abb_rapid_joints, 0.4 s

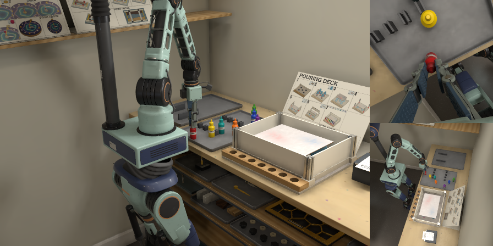R joints -36 23 -6 130 5 27 41, 340 184 945, 0 0 -100, -26 -97 0, 18. Torso joints 429. Base. Camera -726 -1227 1647, 55 75 -37, 80 -60 -4
MoveAbsJ [-36.0,23.1,-6.0,130.3,5.3,26.7,40.6], vmax, fine, tool0;
g_MoveTo 17.6;
Set_torso [429.3];
Set_base [0.0,0.0,0.0];

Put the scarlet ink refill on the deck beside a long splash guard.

MoveAbsJ [-36.9,13.7,-7.5,129.8,3.0,36.5,42.0], vmax, fine, tool0;
g_MoveTo 9.0;
